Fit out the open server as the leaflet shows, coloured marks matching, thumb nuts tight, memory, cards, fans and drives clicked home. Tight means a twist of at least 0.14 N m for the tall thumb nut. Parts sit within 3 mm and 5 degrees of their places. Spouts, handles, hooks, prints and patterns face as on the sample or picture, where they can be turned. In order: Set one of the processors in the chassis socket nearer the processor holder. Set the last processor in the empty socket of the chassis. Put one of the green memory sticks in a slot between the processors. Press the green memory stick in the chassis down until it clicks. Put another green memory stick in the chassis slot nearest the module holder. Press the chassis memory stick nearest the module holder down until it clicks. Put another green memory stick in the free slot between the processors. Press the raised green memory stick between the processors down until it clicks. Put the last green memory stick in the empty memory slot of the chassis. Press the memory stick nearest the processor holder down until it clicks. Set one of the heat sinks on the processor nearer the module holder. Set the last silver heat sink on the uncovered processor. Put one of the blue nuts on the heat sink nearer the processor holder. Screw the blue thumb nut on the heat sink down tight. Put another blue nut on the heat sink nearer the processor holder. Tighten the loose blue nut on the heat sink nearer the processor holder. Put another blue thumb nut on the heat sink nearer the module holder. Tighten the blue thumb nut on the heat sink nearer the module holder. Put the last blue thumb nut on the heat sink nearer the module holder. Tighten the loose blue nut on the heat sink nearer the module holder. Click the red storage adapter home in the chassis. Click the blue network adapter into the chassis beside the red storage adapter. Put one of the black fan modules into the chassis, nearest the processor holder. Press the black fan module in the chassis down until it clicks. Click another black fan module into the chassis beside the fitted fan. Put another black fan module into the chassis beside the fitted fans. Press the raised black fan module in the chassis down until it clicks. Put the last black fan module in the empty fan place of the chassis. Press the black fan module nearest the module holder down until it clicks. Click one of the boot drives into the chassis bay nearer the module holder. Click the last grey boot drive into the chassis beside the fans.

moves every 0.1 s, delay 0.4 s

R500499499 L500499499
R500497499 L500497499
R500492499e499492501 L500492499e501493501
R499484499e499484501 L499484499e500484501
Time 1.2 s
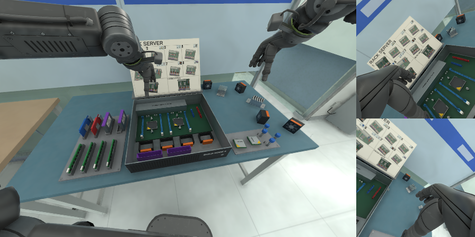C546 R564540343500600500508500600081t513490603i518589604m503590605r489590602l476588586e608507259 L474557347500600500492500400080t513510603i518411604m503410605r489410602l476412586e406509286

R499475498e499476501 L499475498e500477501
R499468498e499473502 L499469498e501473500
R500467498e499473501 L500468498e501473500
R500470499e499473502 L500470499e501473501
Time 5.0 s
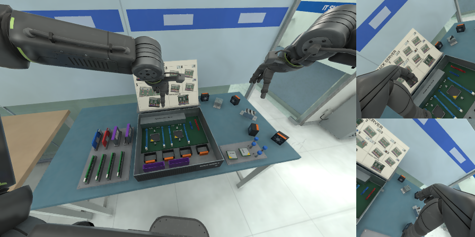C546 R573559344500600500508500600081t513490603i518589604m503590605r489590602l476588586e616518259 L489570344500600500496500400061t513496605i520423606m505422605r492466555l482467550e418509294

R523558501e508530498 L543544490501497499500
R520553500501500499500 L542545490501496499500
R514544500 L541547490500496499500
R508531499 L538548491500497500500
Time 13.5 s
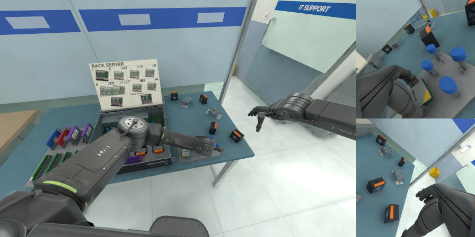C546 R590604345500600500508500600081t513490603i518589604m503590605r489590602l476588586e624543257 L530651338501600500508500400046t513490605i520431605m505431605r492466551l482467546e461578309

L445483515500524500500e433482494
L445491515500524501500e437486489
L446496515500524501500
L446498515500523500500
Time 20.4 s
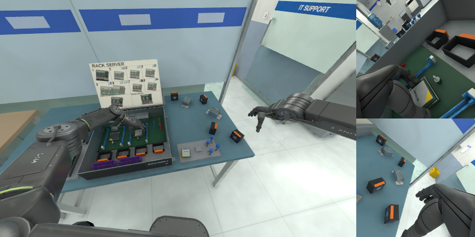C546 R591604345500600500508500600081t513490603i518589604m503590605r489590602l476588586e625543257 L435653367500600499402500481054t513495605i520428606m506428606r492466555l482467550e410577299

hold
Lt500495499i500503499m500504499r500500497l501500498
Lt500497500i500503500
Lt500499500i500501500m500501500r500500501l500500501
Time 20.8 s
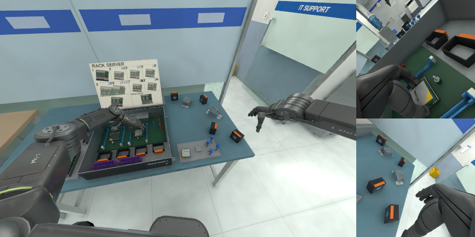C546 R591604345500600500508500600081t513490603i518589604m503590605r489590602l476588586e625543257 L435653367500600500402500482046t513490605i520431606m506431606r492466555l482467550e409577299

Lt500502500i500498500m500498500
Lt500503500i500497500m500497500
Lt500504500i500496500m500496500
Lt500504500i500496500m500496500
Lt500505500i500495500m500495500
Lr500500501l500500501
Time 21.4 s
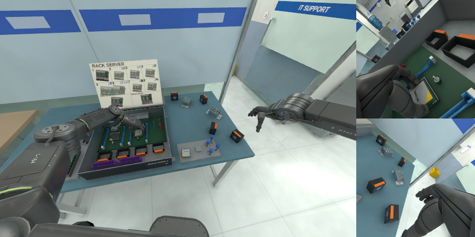C546 R591604345500600500508500600081t513490603i518589604m503590605r489590602l476588586e625543257 L435653367500600500402500482043t513488605i520433605m506433605r492466554l482467548e409577299

hold
hold
Lt500501500r500500501
hold
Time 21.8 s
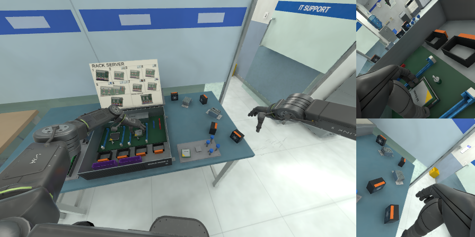C546 R591604345500600500508500600081t513490603i518589604m503590605r489590602l476588586e625543257 L435653367500600500402500482052t513493605i520427605m506428605r492466554l482467549e409577299

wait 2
Ri501500500r500493501l500499501
Rm501500500r500468497l501483506
Ri502500500m502500500r501447475l505456499
Rr502456458l506448476
Rr501478462l504466460
Rr501496480l501490469
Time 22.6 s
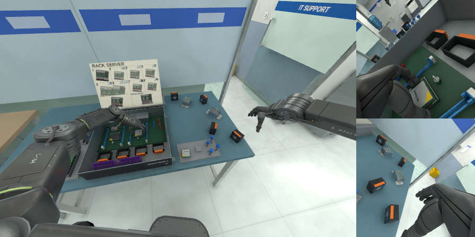C546 R591604345500600500508500600081t513490603i518589604m503590605r489585603l476587587e625543257 L435653367500600500402500482057t513496605i520425605m506426605r492466556l482467550e409577299

Rl500501485
Rl500500496
Rr500500496l500500497 L500493498500498500500
L499482497500494500500
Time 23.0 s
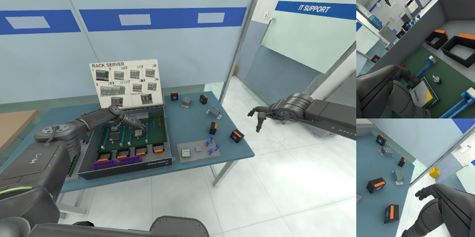C546 R591604345500600500508500600081t513490603i520589604m505590605r491533562l482532559e625543257 L435653367500600500402500482057t513496605i520425605m506426605r492466556l482467550e409577299

Rr500500498 L496469496500486500500
L494459494500475500500e460466480
L492454491500467500500e457460474
L492452489500462499500e461455472
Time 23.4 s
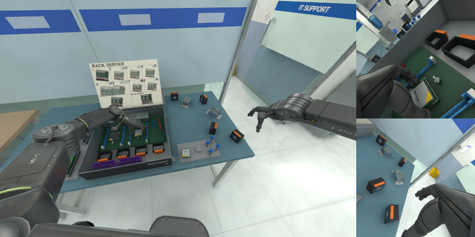C546 R591604345500600500508500600081t513489603i520589604m505590605r492533557l482533550e625543256 L435652367500600500402500481057t513496605i520425605m506426605r492466556l482467550e409577299

L493451489500461499500
L493452489500460499500
L494452489500460498500
L494453489500460498500e483473476
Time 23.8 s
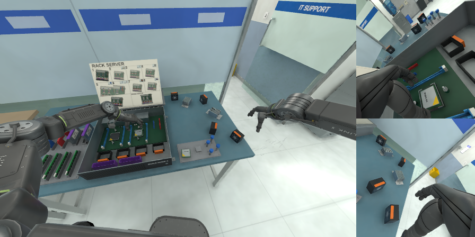C546 R591604345500600500508500600081t513489603i520589604m505590605r492533556l482533550e625543256 L433638365499600500412499453057t513496605i520425605m506426605r492466556l482467550e396566292

L493454490500461499500e486483478
L493457491500463500500
L493462493500467500500
L494470495500474500500
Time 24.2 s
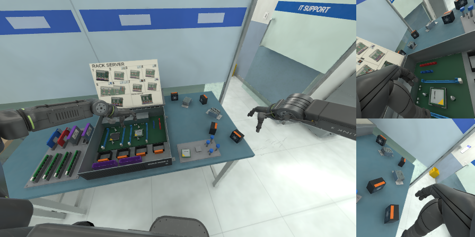C546 R591604345500600500508500600081t513489603i520589604m505590605r492533556l482533550e625543257 L431622362500600500443500418057t513496605i520425605m506426605r492466556l482467550e386551283

L496479497500482500500
hold
L499495498500496500500
hold
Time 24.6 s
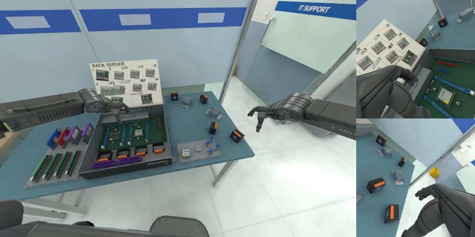C546 R591604345500600500508500600081t513489603i520589604m505590605r492533556l482533550e625543257 L428608359500600500481500402057t513496605i520425605m506426605r492466556l482467550e382546276

hold
hold
hold
R496500499500501503500 L500500499
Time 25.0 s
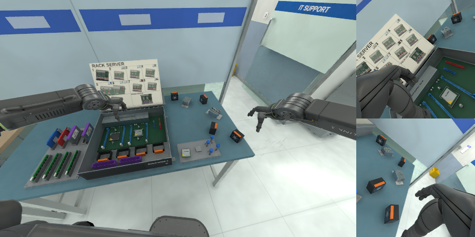C546 R591604345500600500508500600081t513489603i520589604m505590605r492533556l482533550e625543257 L428604358500600501493501400057t513496605i520425605m506426605r492466556l482467550e382545275

R489501498499502507500
R480502498497503513500
R471502498495504518500
R461501498494506524500e495499512
R452499498492509530500e493497515
R445496498490511536500e493497515
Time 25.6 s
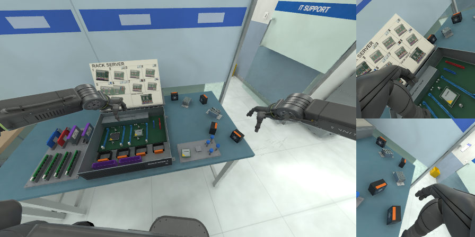C546 R588604345496600500509501600081t513489603i520589604m505590605r492533556l482533550e625543257 L428604358500600500493500400057t513496605i520425605m506426605r492466556l482467550e381545275

R439491499487514541500e492500517
R435484501484517546500e491503519
R432478503480521550500e490504520
R433472507476524553500e489505521
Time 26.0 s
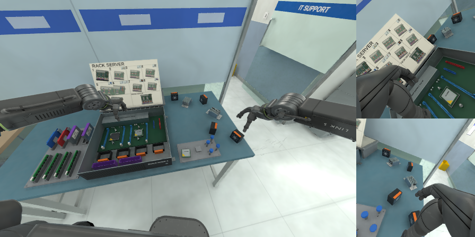C546 R574604344467594493515512598081t513489603i520589604m505590605r492533556l482533550e623543260 L428604358500600500493500400057t513496605i520425605m506426605r492466556l482467550e381545275

R436467512472528555500e487507523
R443465518468531556500e485510525
R450466524463534557500e484512525
R460470530458536557500e483514525
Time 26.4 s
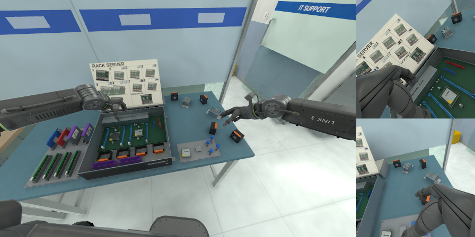C546 R550598345422562490521541589081t513489603i520589604m505590605r492533556l482533550e620543266 L428604358500600500493500400057t513496605i520425605m506426605r492466556l482467550e382545275

R469479534453538557500e482515524
R478490536449540555500
R485504535445541553500
R490518530442541549500
